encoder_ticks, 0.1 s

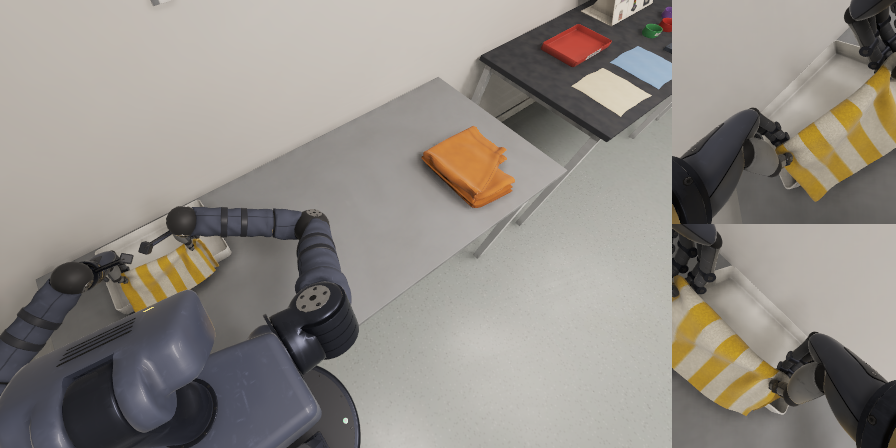R joints 56 26 -61 102 35 -86 52, 559 -61 939, -8 0 -100, 98 15 -8, 3, tips 20 28 124, 22 47 125, 4 45 125, -12 47 121, -27 49 109. L joints 61 39 -68 106 43 -78 54, 557 129 939, -8 0 -100, -99 14 8, 5, tips 12 -37 124, 22 -55 125, 4 -58 126, -13 -51 122, -28 -52 109. Torso joints 727. Base. Camera -73 -151 1817, 42 -30 -86, -57 -82 0
2681,2343,1350,3210,2451,1065,2645,3,20,28,124,22,47,125,4,45,125,-12,47,121,-27,49,109,2740,2495,1272,3259,2542,1160,2664,5,12,-37,124,22,-55,125,4,-58,126,-13,-51,122,-28,-52,109,727,0,0,2048

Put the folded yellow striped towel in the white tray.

2686,2336,1351,3185,2453,1076,2632,0,17,48,118,20,36,120,4,42,122,-12,48,121,-27,49,109,2745,2485,1275,3230,2553,1169,2647,0,17,-56,117,21,-45,121,5,-49,122,-13,-50,122,-28,-52,109,727,0,0,2048
